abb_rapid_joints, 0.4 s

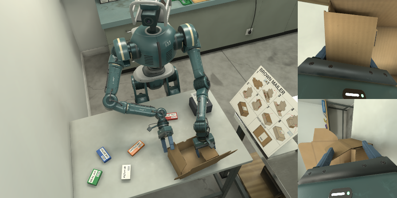R joints 64 26 -96 93 -5 -71 -9, 603 -94 96, 92 -6 -40, -40 -28 -87, 89. L joints 57 -1 -40 41 18 -79 -156, 651 118 24, 29 14 -95, -3 -99 -15, 84. Torso joints 436. Base. Camera 1217 -277 1284, -64 11 -76, 25 96 -8
T_ROB_R: MoveAbsJ [63.9,26.2,-95.7,93.4,-5.1,-71.0,-9.3], vmax, fine, tool0;
T_ROB_R: g_MoveTo 89.1;
T_ROB_L: MoveAbsJ [56.8,-0.9,-40.2,40.7,17.6,-78.7,-155.6], vmax, fine, tool0;
T_ROB_L: g_MoveTo 84.1;
Set_torso [436.4];
Set_base [0.0,0.0,0.0];

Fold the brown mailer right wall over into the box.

T_ROB_R: MoveAbsJ [69.5,21.9,-100.7,90.0,3.8,-69.7,-25.1], vmax, fine, tool0;
T_ROB_R: g_MoveTo 81.9;
T_ROB_L: MoveAbsJ [56.1,-1.5,-41.1,38.5,17.2,-77.3,-156.0], vmax, fine, tool0;
T_ROB_L: g_MoveTo 85.1;
Set_torso [435.4];
Set_base [0.1,0.1,0.0];
